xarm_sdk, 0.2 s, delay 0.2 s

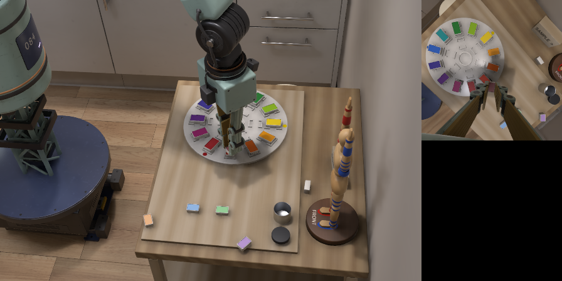R 761 -314 85, 2 -2 -100, 63 -77 3, 18. Camera 903 -1215 1129, -14 65 -75, 99 14 -6
arm.set_servo_cartesian([761.4, -313.8, 85.3, 178.5, -0.1, 39.3])
arm.set_gripper_position(87)

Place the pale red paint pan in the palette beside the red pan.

arm.set_servo_cartesian([729.5, -238.6, 73.3, 180.1, 0.0, 58.5])
arm.set_gripper_position(60)
